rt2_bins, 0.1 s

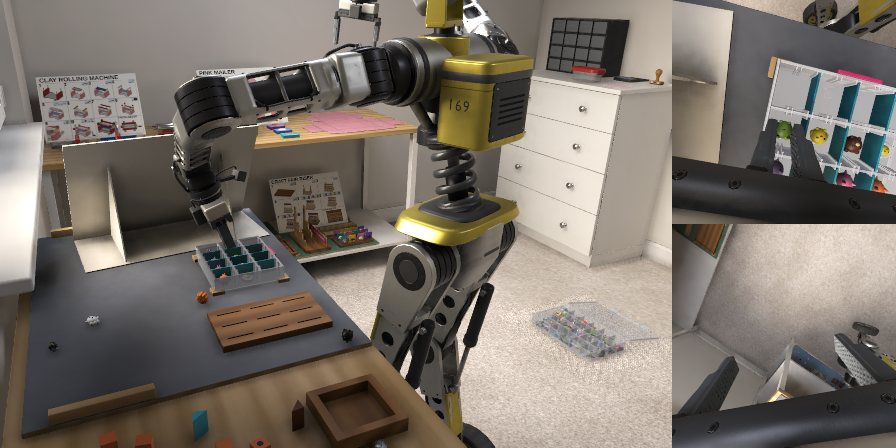R 586 -317 422, 15 0 -99, -88 -45 -13, 110. L 322 354 41, -11 -29 -95, -94 34 0, 17. Base. Camera -655 995 551, 66 -66 -37, -70 -71 1

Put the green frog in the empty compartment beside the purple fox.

0 128 128 128 128 128 128 0 128 128 128 128 128 128 230 128 128 128
